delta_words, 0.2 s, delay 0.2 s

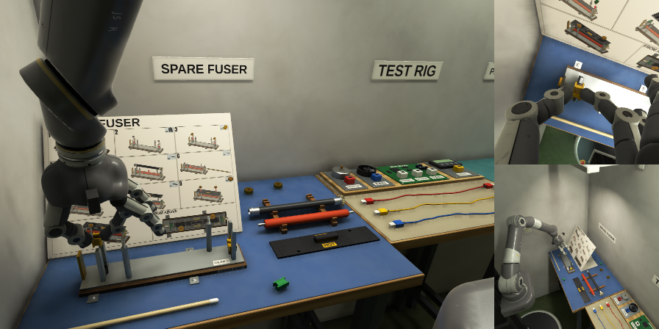R -258 326 430, -18 95 24, 84 2 54, 10, tips 0 -18 176, 30 106 170, 0 15 177, -30 105 171. Camera 440, 1 39 92, 100 -3 0

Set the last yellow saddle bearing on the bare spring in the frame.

R down 46 close 10t500503499i500501500m500497500r500502500
